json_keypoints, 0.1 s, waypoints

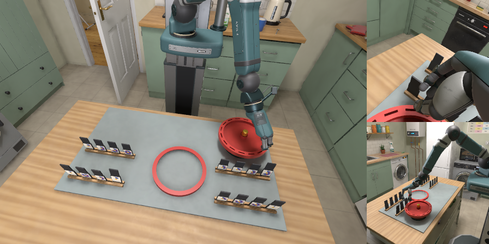R 542 391 956, -7 35 -93, 98 18 0, 17, tips 15 31 124, 21 62 126, 4 63 125. Base. Camera 1002 129 1479, -69 -7 -72, -15 99 5
{"arm": {"points": [550.9, 348.9, 1068.1, 524.5, 387.9, 956.2, 560.5, 394.6, 956.0], "thumb": [15.1, 31.1, 124.1], "index": [21.2, 62.3, 125.5], "middle": [3.9, 63.0, 125.3]}, "base": [0.0, 0.0, 0.000]}

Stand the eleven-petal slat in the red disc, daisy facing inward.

{"arm": {"points": [595.7, 361.4, 1051.8, 576.4, 422.2, 948.5, 613.1, 423.1, 948.7], "thumb": [15.1, 30.3, 124.4], "index": [21.3, 62.9, 125.7], "middle": [3.8, 62.9, 125.3]}, "base": [0.2, 0.0, 0.000]}
